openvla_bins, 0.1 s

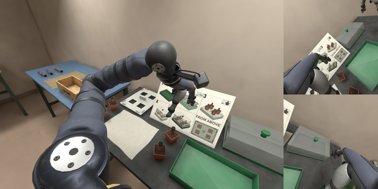R 503 178 339, 0 84 55, 82 -31 48, 96, tips 15 -12 123, 24 105 124, 6 106 125, -10 40 67, -22 38 62. L 140 48 435, 0 84 55, -82 31 -48, 96, tips 15 12 123, 23 -106 124, 6 -106 125, -10 -40 66, -21 -39 60. Base. Head 55 33. Camera 615, 0 -84 -55

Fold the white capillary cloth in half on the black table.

128 128 128 128 128 128 255 128 128 128 128 128 128 128 128 128 128 128 128 128 128 128 128 128 128 128 128 128 255 128 128 128 128 128 128 128 128 128 128 128 128 128 128 128 128 128 130 128 128
